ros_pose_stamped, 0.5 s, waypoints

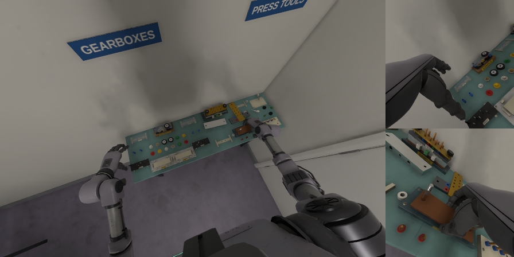R 407 -520 28, 1 2 -100, 100 -1 1, 44, tips 15 16 124, 23 75 125, 5 75 125, -12 43 56, -28 40 51. L 436 276 231, 21 -9 -97, -94 24 -23, 96, tips 15 12 123, 26 -105 124, 5 -106 125, -16 -106 122, -40 -102 103. Base. Camera 212 -19 933, 34 -13 -93, -35 -94 0
right_pose: {position: {x: 0.4073, y: -0.5197, z: 0.0285}, orientation: {x: -0.710, y: -0.704, z: -0.008, w: 0.004}}
right_gripper: {position: 0.0443}
right_thumb: {thumb_x: 0.0152, thumb_y: 0.0156, thumb_z: 0.1244}
right_index: {index_x: 0.0230, index_y: 0.0748, index_z: 0.1253}
right_middle: {middle_x: 0.0050, middle_y: 0.0749, middle_z: 0.1252}
right_ring: {ring_x: -0.0118, ring_y: 0.0432, ring_z: 0.0558}
right_little: {little_x: -0.0277, little_y: 0.0402, little_z: 0.0510}
left_pose: {position: {x: 0.4356, y: 0.2761, z: 0.2313}, orientation: {x: -0.608, y: 0.786, z: -0.100, w: 0.056}}
left_gripper: {position: 0.0960}
left_thumb: {thumb_x: 0.0150, thumb_y: 0.0120, thumb_z: 0.1231}
left_index: {index_x: 0.0259, index_y: -0.1054, index_z: 0.1244}
left_middle: {middle_x: 0.0050, middle_y: -0.1062, middle_z: 0.1253}
left_ring: {ring_x: -0.0161, ring_y: -0.1064, ring_z: 0.1217}
left_little: {little_x: -0.0397, little_y: -0.1020, little_z: 0.1032}
base: {forward: 0.0000, left: 0.0000, turn_left: 0.000}

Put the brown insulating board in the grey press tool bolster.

right_pose: {position: {x: 0.4072, y: -0.5197, z: 0.0280}, orientation: {x: -0.711, y: -0.704, z: -0.008, w: 0.004}}
right_gripper: {position: 0.0474}
right_thumb: {thumb_x: 0.0152, thumb_y: 0.0144, thumb_z: 0.1244}
right_index: {index_x: 0.0231, index_y: 0.0768, index_z: 0.1251}
right_middle: {middle_x: 0.0050, middle_y: 0.0769, middle_z: 0.1248}
right_ring: {ring_x: -0.0117, ring_y: 0.0433, ring_z: 0.0558}
right_little: {little_x: -0.0273, little_y: 0.0393, little_z: 0.0509}
left_pose: {position: {x: 0.4357, y: 0.2759, z: 0.2312}, orientation: {x: -0.608, y: 0.786, z: -0.100, w: 0.056}}
base: {forward: 0.0000, left: 0.0003, turn_left: 0.000}
